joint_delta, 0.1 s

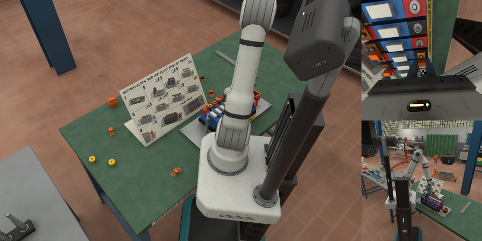R joints 99 19 144 15 28 21, 46 -268 127, 15 16 -98, -73 69 0, 19. Torso joints 593. Base. Camera 167 630 1117, 8 -64 -76, -99 -11 -1

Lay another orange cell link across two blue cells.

R500511501506488493491 B500500500
